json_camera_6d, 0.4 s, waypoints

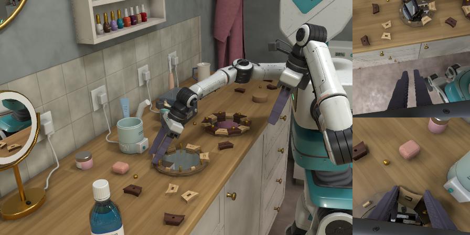R -84 146 1412, -47 85 23, -24 -37 90, 62. L 287 3 1095, -24 82 52, 48 -37 80, 14. Base. Camera 715, -5 -92 -39
{"right": {"position": [-0.084, 0.146, 1.412], "rotation": [-0.847, -0.372, -0.379, -0.239, -0.371, 0.898], "gripper": 0.062}, "left": {"position": [0.287, 0.003, 1.095], "rotation": [-0.844, -0.441, 0.303, 0.478, -0.365, 0.799], "gripper": 0.014}, "base": [0.000, 0.000, 0.000]}

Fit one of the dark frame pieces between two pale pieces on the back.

{"right": {"position": [-0.073, 0.099, 1.416], "rotation": [-0.868, -0.373, -0.328, -0.186, -0.368, 0.911], "gripper": 0.062}, "left": {"position": [0.287, 0.002, 1.095], "rotation": [-0.844, -0.441, 0.303, 0.478, -0.365, 0.799], "gripper": 0.014}, "base": [0.000, 0.000, 0.000]}
